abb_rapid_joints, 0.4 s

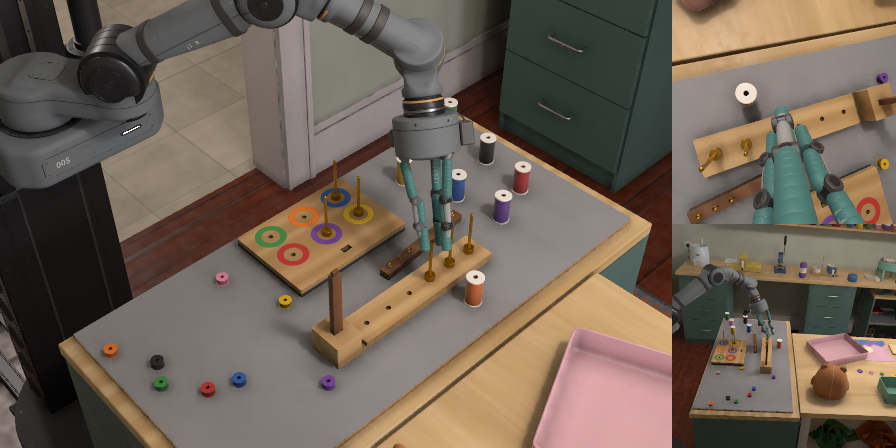R joints -36 -7 53 68 -53 64 15, 659 336 119, 43 -25 -87, 41 -80 43, 24. Torso joints 807. Camera 1376 -485 1136, -56 48 -67, 66 75 -2
MoveAbsJ [-35.9,-6.7,53.4,68.0,-52.9,64.0,14.7], vmax, fine, tool0;
g_MoveTo 24.0;
Set_torso [806.7];

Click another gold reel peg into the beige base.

MoveAbsJ [-35.5,-7.3,59.5,69.7,-54.3,56.6,23.2], vmax, fine, tool0;
